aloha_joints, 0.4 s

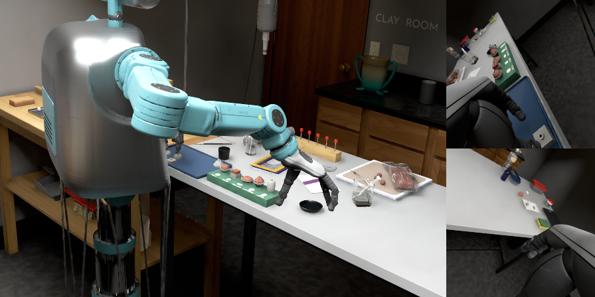R joints 77 108 -92 127 53 -52 58, 323 -504 222, 0 1 -100, 91 -42 0, 96, tips 15 -12 123, 21 106 124, 4 106 125. L joints 70 83 -114 114 105 -21 -55, 292 324 63, 0 0 -100, -47 88 0, 21, tips 16 -22 125, 15 -72 126, 6 -44 74. Torso joints 571. Base. Camera -394 -1588 829, 39 85 -35, 91 -41 4
[1.225, 1.454, -1.989, 1.988, 1.831, -0.373, -0.959, 0.22, 0.016, -0.022, 0.125, 0.015, -0.072, 0.126, 0.006, -0.044, 0.074, 1.350, 1.889, -1.600, 2.212, 0.929, -0.910, 1.019, 1.00, 0.015, -0.012, 0.123, 0.021, 0.106, 0.124, 0.004, 0.106, 0.125, 0.571, 0.000, 0.000, 0.000]

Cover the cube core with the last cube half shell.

[1.216, 1.445, -1.986, 1.978, 1.848, -0.374, -0.985, 0.21, 0.015, -0.021, 0.125, 0.015, -0.072, 0.126, 0.006, -0.044, 0.074, 1.350, 1.888, -1.600, 2.211, 0.929, -0.910, 1.019, 1.00, 0.015, -0.012, 0.123, 0.021, 0.106, 0.124, 0.004, 0.106, 0.125, 0.571, 0.000, 0.000, 0.000]
